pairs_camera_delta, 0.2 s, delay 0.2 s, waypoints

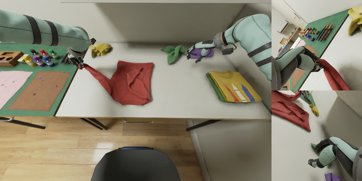R 317 -174 501, 0 53 85, -72 -59 37, 33, tips 13 16 104, 17 62 106, 3 62 105. L -317 -143 526, 0 54 84, 97 22 -13, 0, tips 14 -32 105, 19 -44 106, 3 -37 105. Base. Head 0 41. Camera 1223, 0 -53 -85

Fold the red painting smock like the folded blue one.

R: position x=-1 y=+0 z=+0 rotation rx=+0.0 ry=-0.1 rz=-0.5 grip=+1 thumb thumb_x=+0 thumb_y=+0 thumb_z=+0 index index_x=+0 index_y=+0 index_z=+0 middle middle_x=+0 middle_y=+2 middle_z=-1 | L: position x=-12 y=+5 z=+13 rotation rx=+0.4 ry=-0.2 rz=-0.4 thumb thumb_x=+6 thumb_y=-42 thumb_z=-28 index index_x=-4 index_y=+29 index_z=-18 middle middle_x=+2 middle_y=+13 middle_z=-9 | base forward=+1 left=+0 turn_left=+0.0 | head pan=-0.1 tilt=+0.0
